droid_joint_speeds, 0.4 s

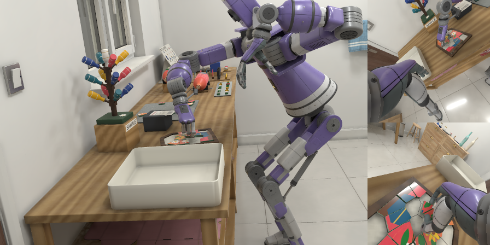R joints 116 1 -100 75 99 -50 -28, 471 177 31, 1 -9 -100, -11 99 -10, 18, tips 17 23 107, 18 68 108, 6 44 63, -10 42 56. L joints 101 134 -43 134 116 -80 -4, 232 412 285, -27 18 -94, -94 16 30, 96, tips 15 12 123, 21 -106 124, 4 -106 125, -12 -107 122. Torso joints 319. Base. Camera 669 1820 560, -10 -96 -27, -99 14 -11

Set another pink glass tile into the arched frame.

[-0.02, -0.01, 0.00, -0.02, 0.00, 0.00, -0.02, 0.97, 0.000, 0.000, 0.000, 0.000, 0.000, 0.000, 0.000, 0.000, 0.000, 0.000, 0.000, 0.000, 0.00, 0.00, 0.00, 0.00, 0.00, 0.00, 0.00, 0.00, 0.000, 0.000, 0.000, 0.000, 0.000, 0.000, 0.000, 0.000, 0.000, 0.000, 0.000, 0.000, 0.000, 0.000, 0.000, 0.000]
